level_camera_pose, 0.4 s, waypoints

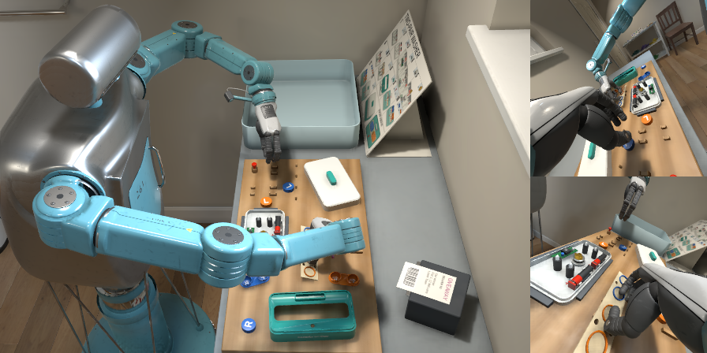R 57 1033 839, -30 95 2, 5 -1 100, 14, tips 17 26 106, 17 68 108, 6 43 74. L -38 938 1093, -1 97 -25, -37 22 90, 19, tips 15 -30 124, 24 -64 126, 7 -64 125. Base. Camera 1067, -3 68 73, 100 5 0
R514758460470595502505499600014t500500500i500500500m500500500 L490734523499597475463522590019t500500500i500500500m500500500 B500500500

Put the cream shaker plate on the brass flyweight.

R514760460470595502506500600010t500505500i500495500 L490735523499597475463522590019i501500500
